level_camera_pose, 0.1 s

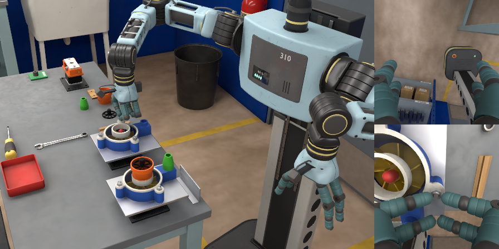R -170 738 1166, 0 100 0, -46 0 89, 10, tips 19 -12 108, 19 13 108, -19 8 108, -19 -9 108. L 281 636 691, 0 100 0, -64 0 77, 112, tips 19 66 131, 19 -66 131, -19 -66 131, -19 66 131. Base. Camera 1682, 2 54 84, 100 -3 0
R458685542500600500454500589010t500500500i500500500m500500500r500500500 L570659423500600500436500577112t500500500i500500500m500500500r500500500 B500500500

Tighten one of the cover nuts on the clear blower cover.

R456685543500600500414500551012t500498500i500501500m500505501r500496501
